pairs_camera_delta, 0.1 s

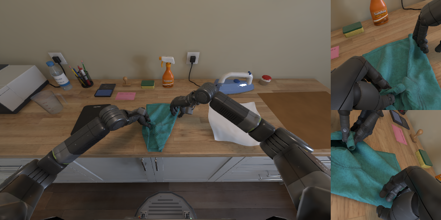R 62 25 668, -2 66 75, -83 -43 36, 14, tips 15 32 124, 21 61 126, 4 62 126, -13 62 122, -28 64 109. L -84 68 631, 43 62 66, -5 74 -67, 1, tips 14 -35 125, 17 -52 126, 5 -50 126, -12 -47 122, -28 -49 109. Base. Head 0 48. Camera 1480, 0 -67 -74

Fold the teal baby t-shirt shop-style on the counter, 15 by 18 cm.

R: position x=-16 y=+9 z=+17 rotation rx=-0.7 ry=+1.7 rz=+0.0 grip=-1 thumb thumb_x=+0 thumb_y=+0 thumb_z=+0 index index_x=+0 index_y=+0 index_z=+0 middle middle_x=+0 middle_y=-1 middle_z=+0 ring ring_x=+0 ring_y=+0 ring_z=+0 little little_x=+0 little_y=+0 little_z=+0 | L: position x=+0 y=+0 z=+0 grip=-1 thumb thumb_x=+3 thumb_y=-25 thumb_z=-10 index index_x=+2 index_y=+15 index_z=-6 middle middle_x=+0 middle_y=+8 middle_z=-4 ring ring_x=+0 ring_y=+0 ring_z=+0 little little_x=+0 little_y=+0 little_z=+0 | base forward=+0 left=+0 turn_left=+0.0 | head pan=-0.2 tilt=-0.1
